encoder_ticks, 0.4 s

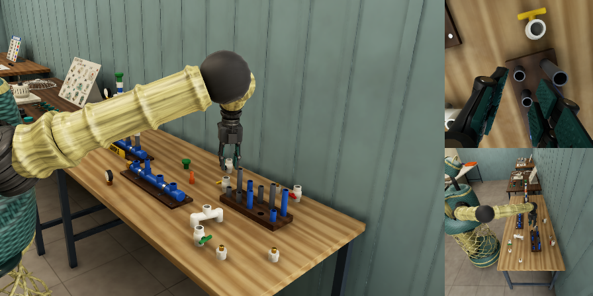R joints 124 45 44 98 -68 -68 -9, 776 -318 160, 0 0 -100, 74 -67 0, 37. Torso joints 540. Base. Camera -258 -1084 720, 74 57 -36, 62 -78 3
3459,2562,2544,3162,1274,1279,1947,37,540,0,0,2048

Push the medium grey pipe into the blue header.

3431,2618,2545,3074,1256,1253,1637,37,540,0,0,2048
